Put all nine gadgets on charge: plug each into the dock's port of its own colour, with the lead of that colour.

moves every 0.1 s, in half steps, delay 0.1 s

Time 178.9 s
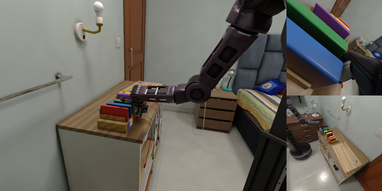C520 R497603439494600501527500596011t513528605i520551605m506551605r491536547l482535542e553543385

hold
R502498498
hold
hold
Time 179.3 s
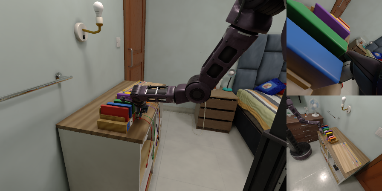C520 R497603439494600501527500596011t513528605i520551605m506551605r491536547l482535542e553543385

R502500498
hold
hold
R500498500
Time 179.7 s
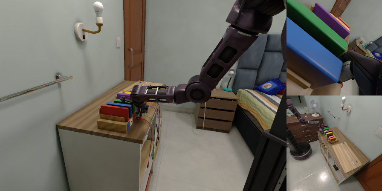C520 R497603439494600501527500596011t513528605i520551605m506551605r491536547l482535542e553543385

R498498500
R494498501
R494498501
R496498500
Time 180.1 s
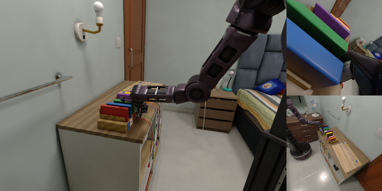C520 R496603440494600501527500596011t513528605i520551605m506551605r491536547l482535542e552542386

hold
R498498500
R498496500
R498496498
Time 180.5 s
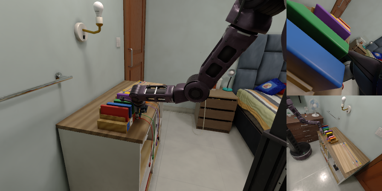C520 R496603440494600501527500596011t513528604i520551605m506551605r491536547l482535542e552542386

R497496494
R497498492
R497502492
R499504494
